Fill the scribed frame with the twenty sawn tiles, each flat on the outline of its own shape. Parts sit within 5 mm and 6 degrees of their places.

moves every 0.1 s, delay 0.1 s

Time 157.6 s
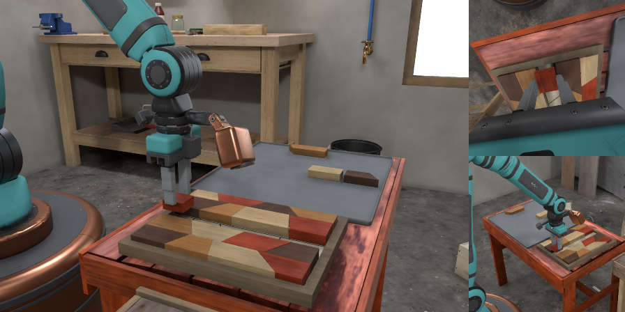C517 R475577423500600500543500590038

hold
hold
R500499501
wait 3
R500502501
R499506501
R499512501
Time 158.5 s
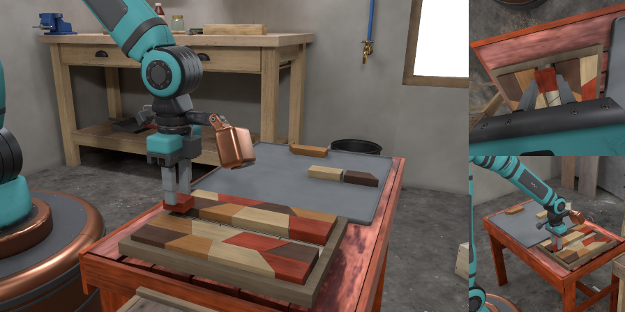C517 R475578424500600500543500590038

R499515500
R499514500
R498510501
hold
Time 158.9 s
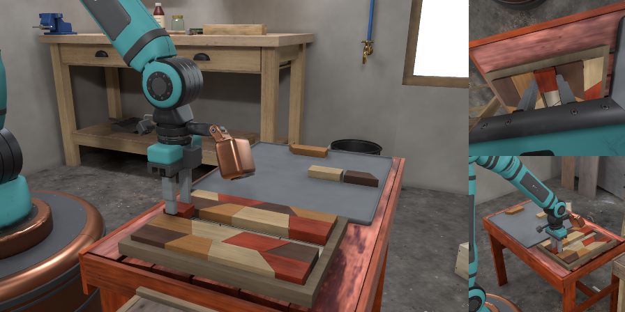C517 R475583424500600500543500590038

hold
hold
R499499500
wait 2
R499499500500500500510
R499499500500500500508
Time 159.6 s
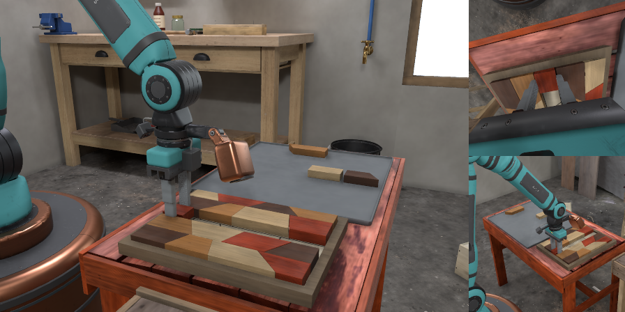C517 R475584424500600500543500590038

hold
hold
R500496501
R500489501
R504483503500500500509
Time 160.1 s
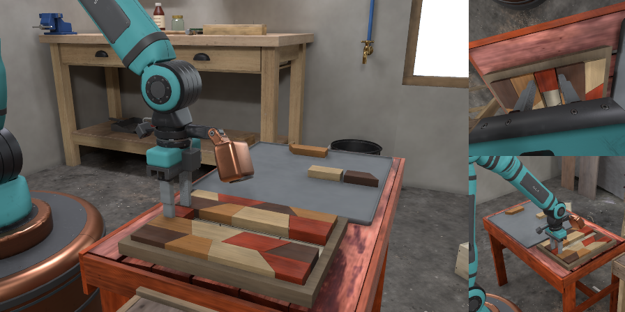C517 R475584424500600500543500590046

R512478506
R526479513
R543481522
R557485530
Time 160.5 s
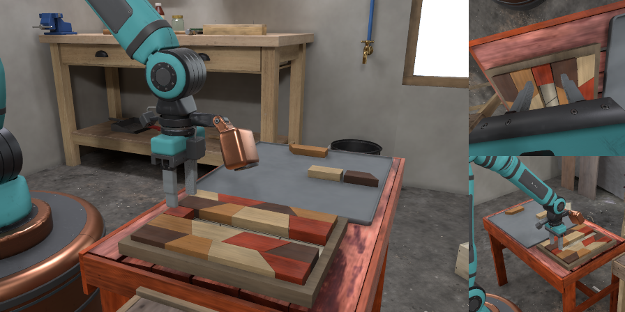C517 R478578425500600500543500590055

R567488535
R571491538
R574493538
R574495539
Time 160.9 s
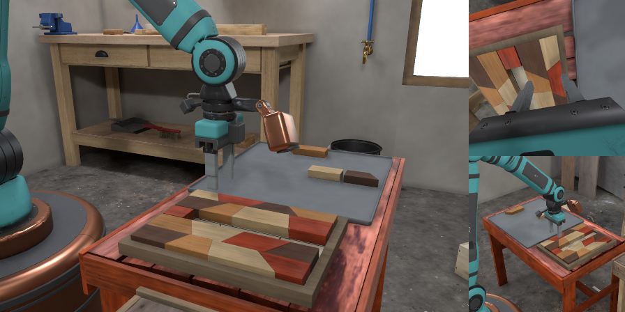C517 R498574436499600500543501590055

R574496539
R574497539
R574498538
R574499538
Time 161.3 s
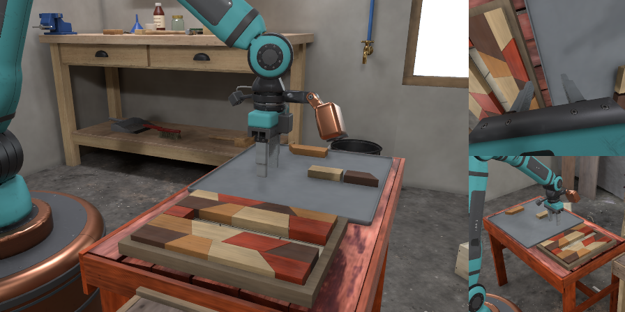C517 R522572449499600500543501590055

R574500538
R574501538
R574502538
R572505537
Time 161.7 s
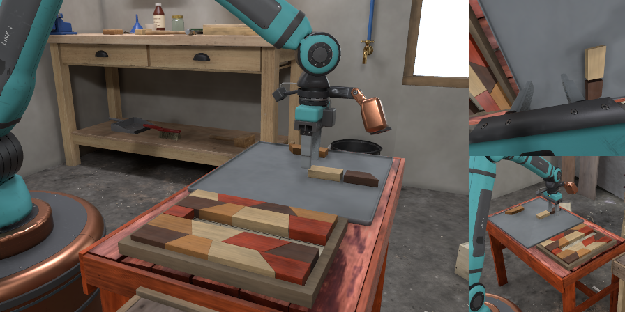C517 R546573462499600500543501590055

R569507535
R560511531
R546515524
R530516516
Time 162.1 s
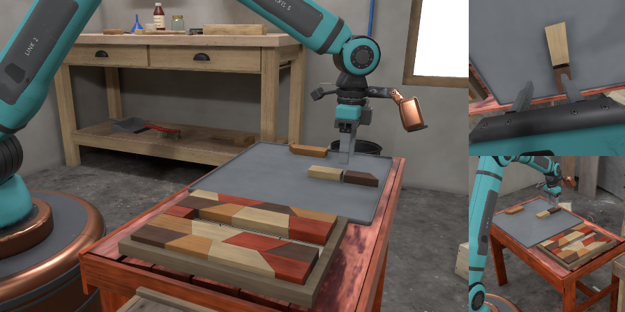C517 R569575474499600500543501590055

R515515508
R506511502
R500506500
hold
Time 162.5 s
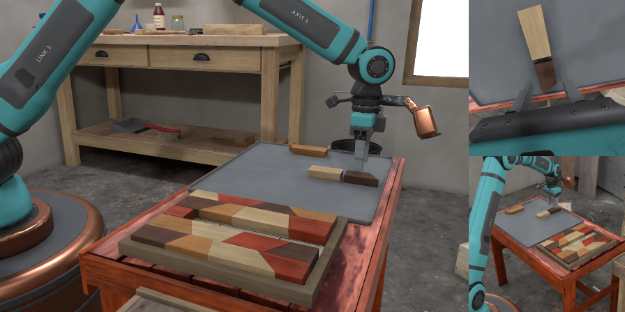C517 R577580478499600500543500590055

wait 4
R499498499
hold
hold
R499504499
R499510499
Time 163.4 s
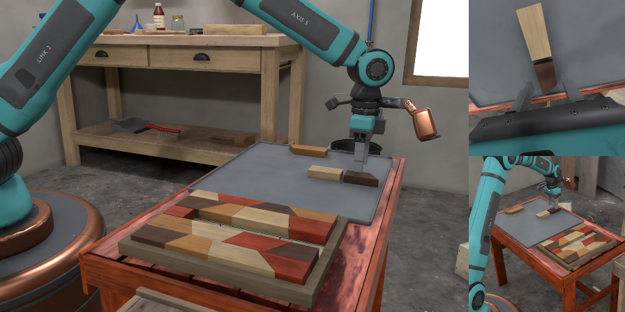C517 R576581478500600500543500590055

R499514499
R499512499500500500489
R499507500
hold
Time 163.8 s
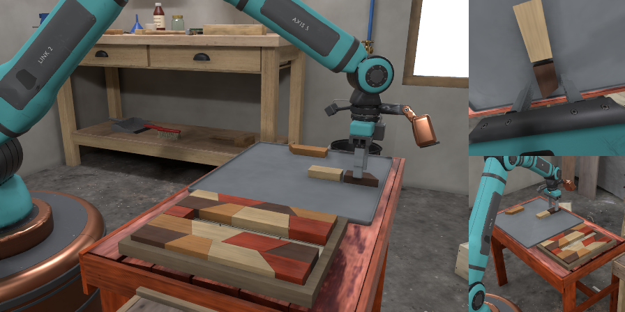C517 R576585478500600500543500590044

hold
R499499500500500499484
hold
hold
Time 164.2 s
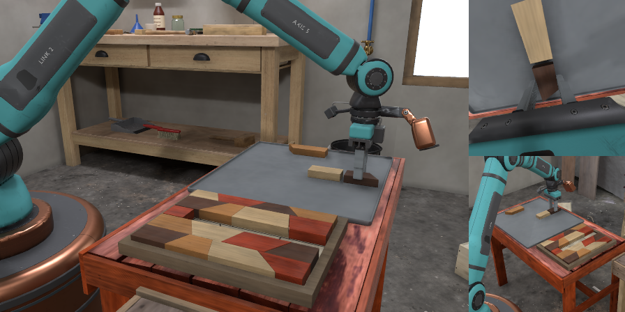C517 R576586478500600500543500590038

hold
R500498499
R500493499
R500487499
R499480500
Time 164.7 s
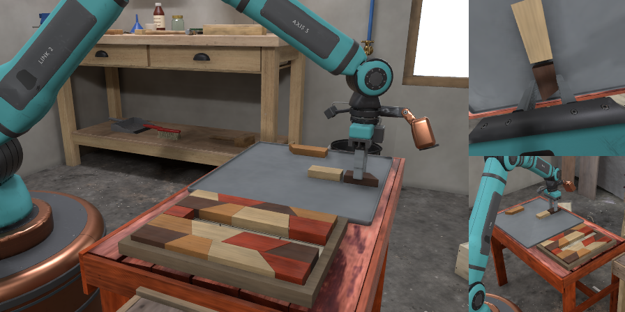C517 R576586478500600500543500590038

R498476499
R491475495
R481476488
R464478477
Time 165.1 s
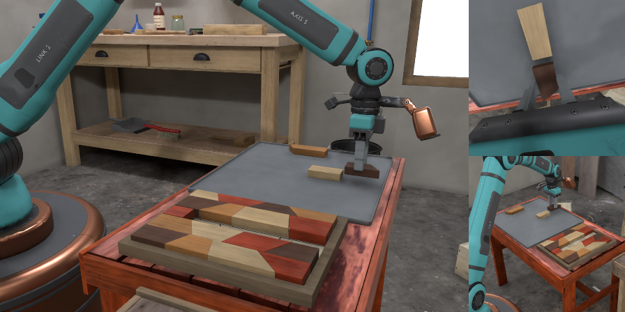C517 R576580477500600500543500590038

R449481467
R437485458
R430487454
R426490452
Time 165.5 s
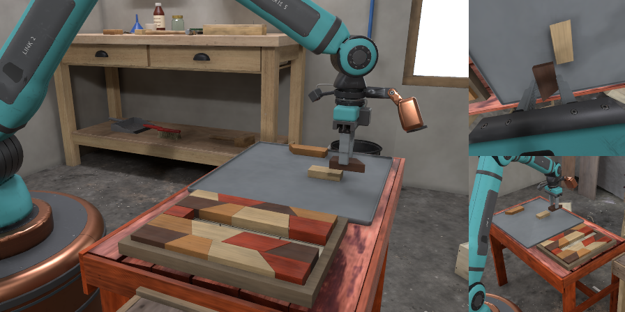C517 R562574468501600500543500590038

R425492452
R425494452
R425495451
R425496451
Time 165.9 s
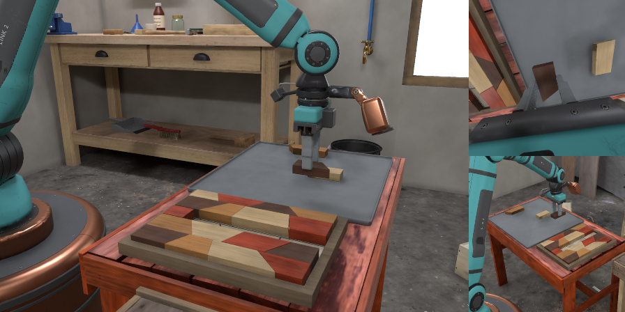C517 R539572452501600500543499590038

R425496451
R425497451
R425499451
R428502453
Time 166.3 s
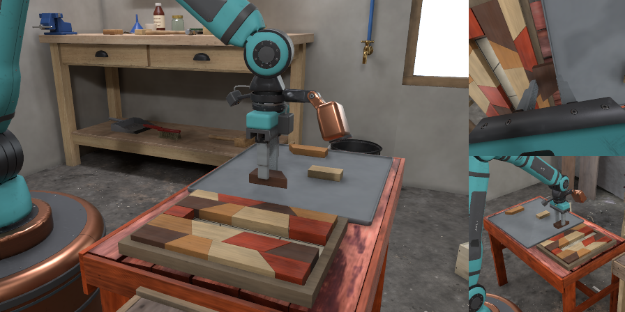C517 R515571436501600500543499590038

R433505456
R446510465
R460513474
R477515485
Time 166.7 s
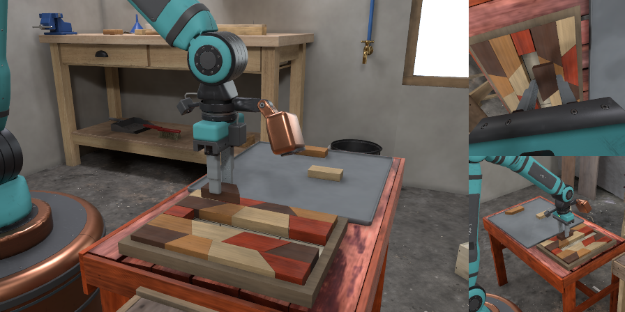C517 R494572421501600501543499590038

R489514493
R496509498
hold
hold
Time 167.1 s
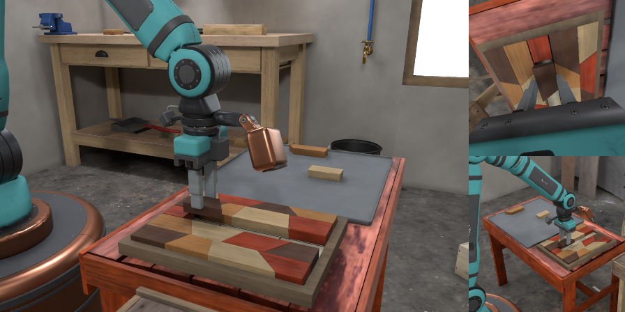C517 R488577418500600500543500590038

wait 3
R500499500
R500500501
hold
R500499501
hold
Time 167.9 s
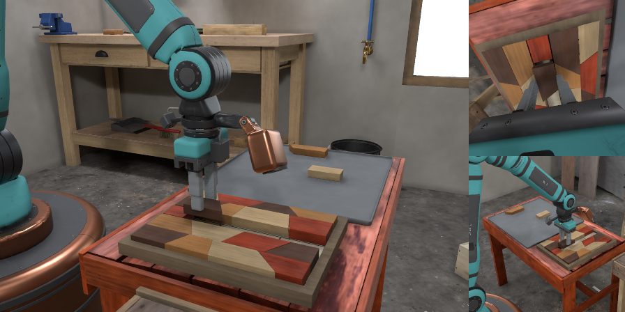C517 R488578418500600500543500590038

hold
R499502500
R499506500
R499512500
R499515500
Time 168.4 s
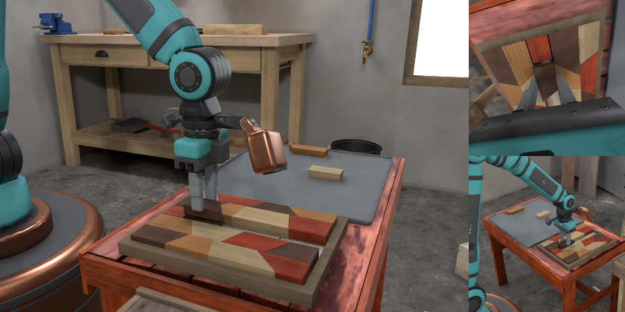C517 R488578418500600500543500590038

R498513501
R497509501
hold
R498502501
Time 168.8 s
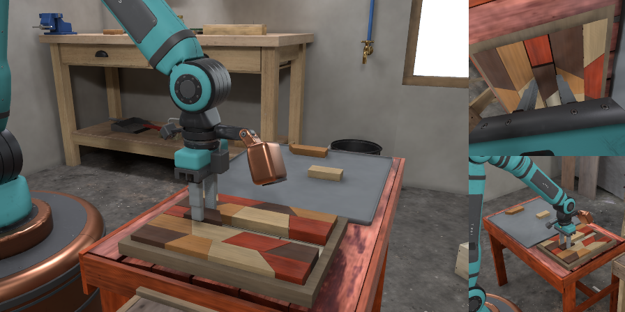C517 R488583418500600500543500590038

hold
hold
hold
hold
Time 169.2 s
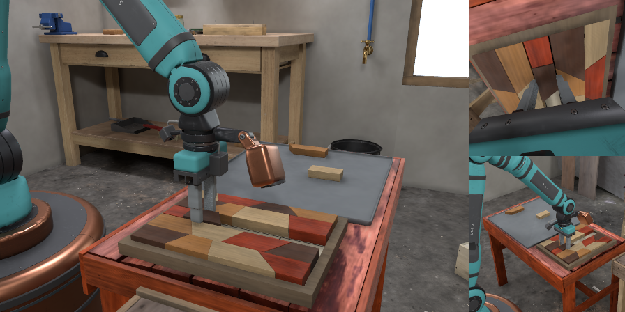C517 R488584418500600500543500590038

R499498500500500500510
R499498500500500500508
hold
hold
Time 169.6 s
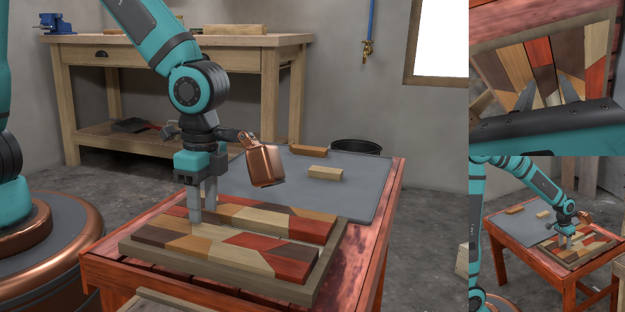C517 R487583418500600500543500590046

R500496500
R500490500
R503484505500500500509
R507480513
R516480527
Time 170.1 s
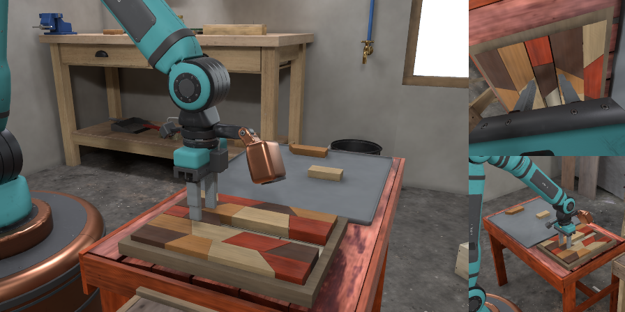C517 R488581418500600500543500590047

R525481544
R534484558
R540487568
R543490573
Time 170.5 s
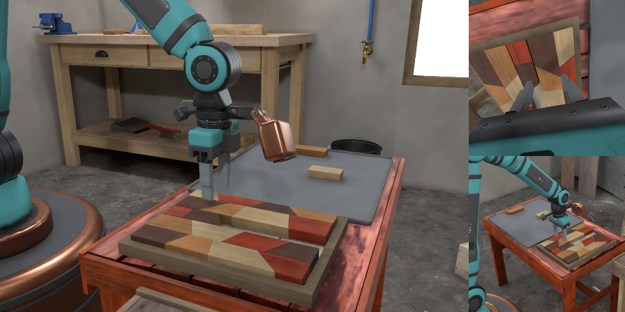C517 R494575430500600500543500590055

R545492576
R545494577
R545496576
R545497576
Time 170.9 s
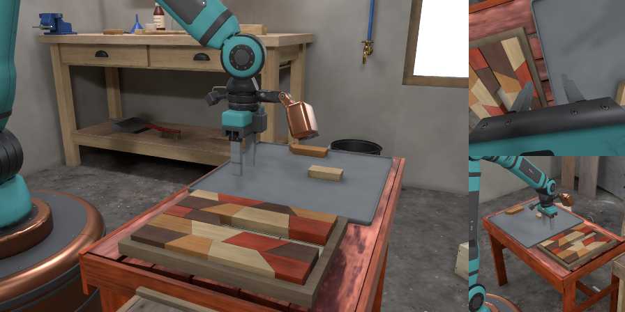C517 R508573453500600499543501590055

R545498576
R544498576
R545499576
R544500576
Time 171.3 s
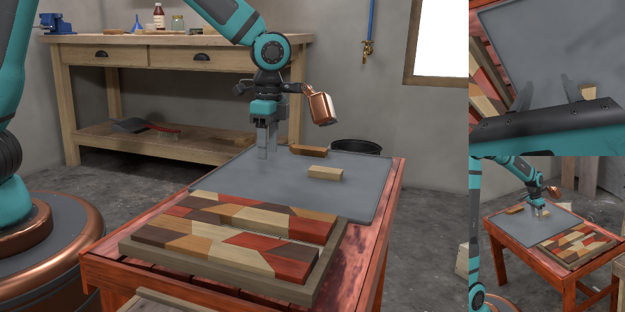C517 R523572478500600499543501590055

R545500576
R545502575
R545503575
R544506574
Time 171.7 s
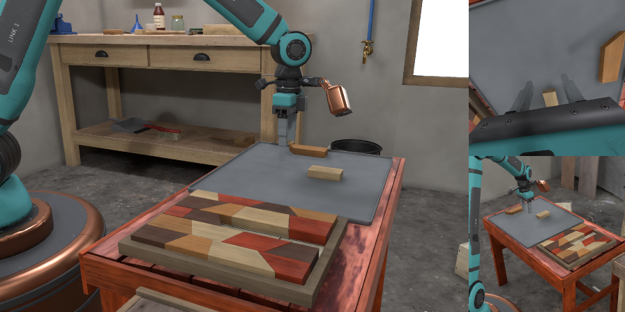C517 R537572503500600499543501590055

R542508571
R536511562
R528514548
R518515531
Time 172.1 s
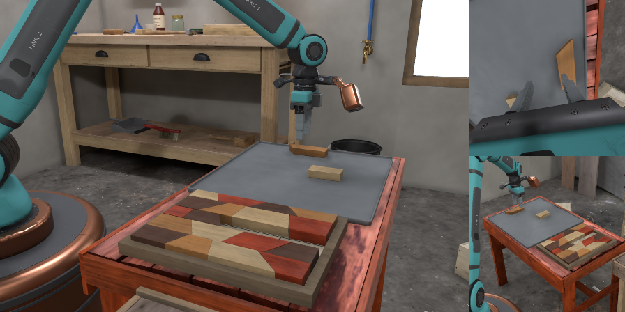C517 R550575526500600499543501590055

R510515516
R503511506
R500506501
hold
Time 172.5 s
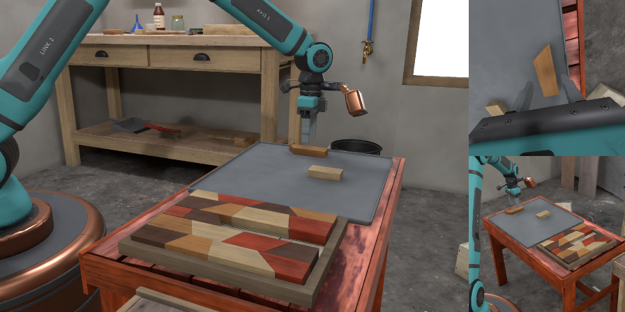C517 R555580534500600500543500590055

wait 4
R499498499
hold
hold
R499505499
R499511500
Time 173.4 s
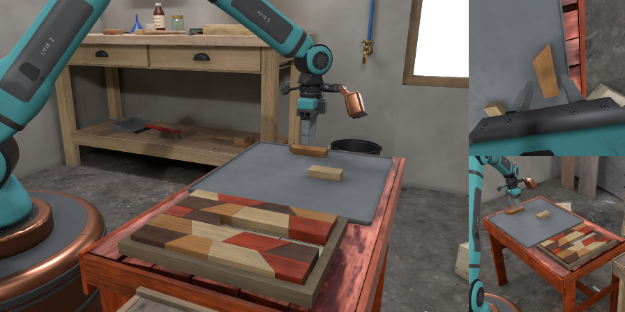C517 R555581534500600500543500590055

R499514500
R499512500500500500489
hold
R499503499
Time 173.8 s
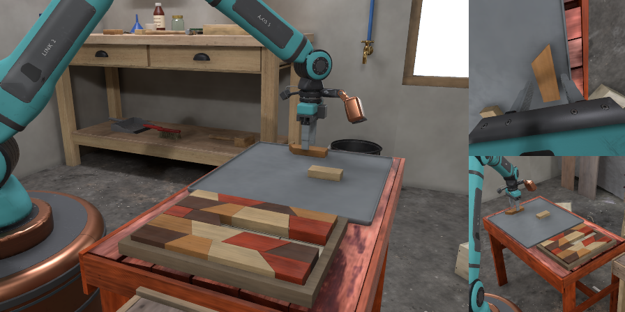C517 R555585534500600500543500590052

hold
R499499500500500500484
hold
R499498500
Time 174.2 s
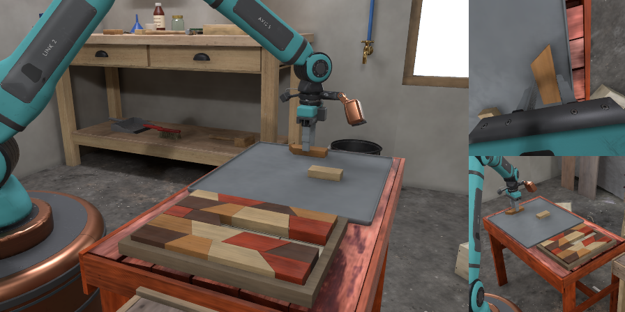C517 R555586534500600500543500590038

hold
R499497499
R499493500
R499487500
R499480500
R499476498
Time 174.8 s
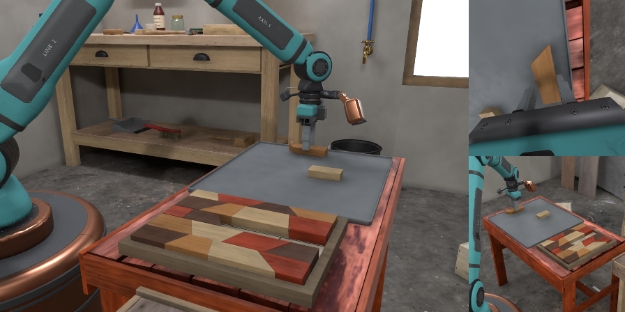C517 R555585534500600500543500590038

R496476491
R492478480
R484480461
R477483444
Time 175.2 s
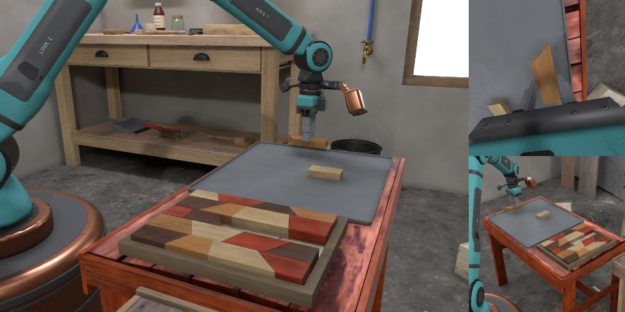C517 R554578532500600500543500590038

R472485430
R469488423
R468490420
R467492418
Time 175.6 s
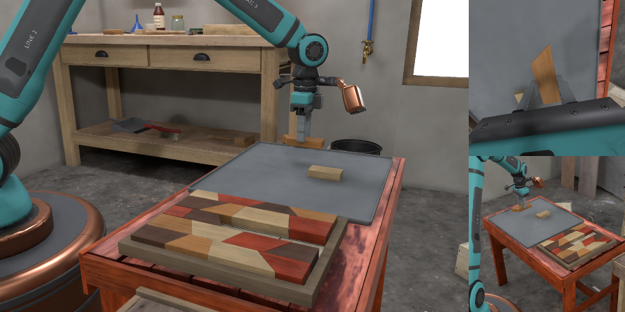C517 R547574512500600501543500590038

R466493418
R466494418
R467495418
R467496418
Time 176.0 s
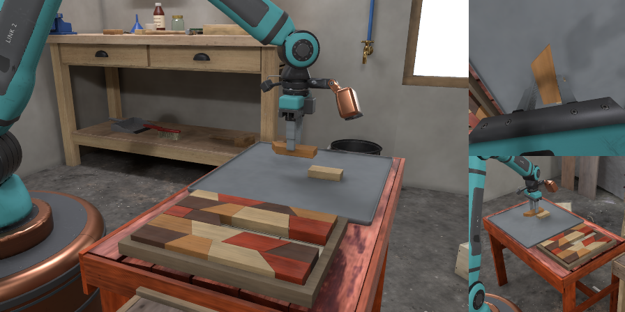C517 R537572486500600501543499590038

R467496417
R467496417
R467497417
R467498418
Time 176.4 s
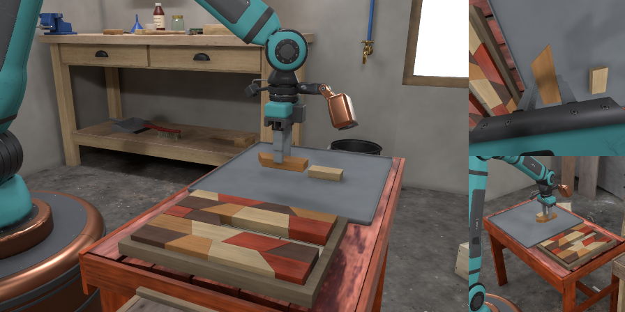C517 R527571459500600501543499590038

R467500418
R467501418
R468503420
R470505425
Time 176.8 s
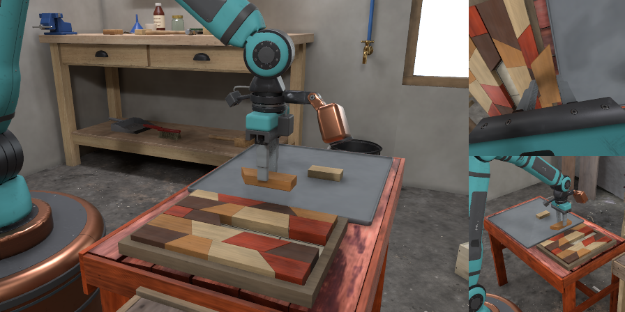C517 R517571433500600501543499590038

R476509440
R483512456
R490514474
R495513488
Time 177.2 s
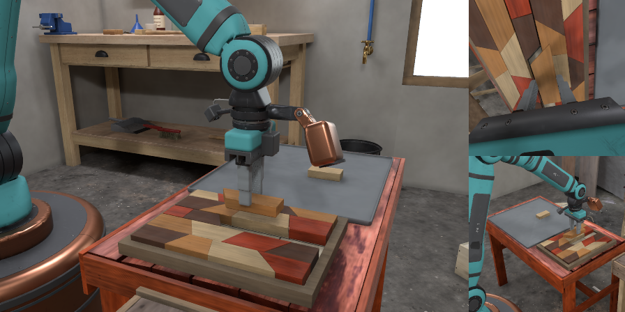C517 R509574411500600501543499590038

hold
R499504500
hold
hold
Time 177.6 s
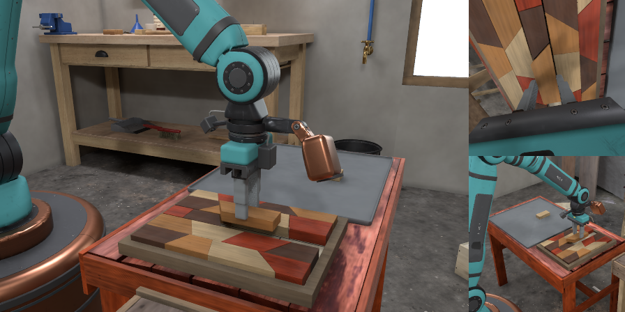C517 R507577408500600500543500590038

R500499500
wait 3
R500499501
hold
hold
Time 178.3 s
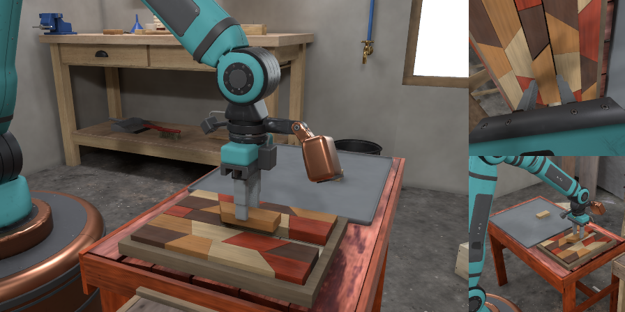C517 R508578408500600500543500590038

R500502501
R499506501
R499512501
R499515500
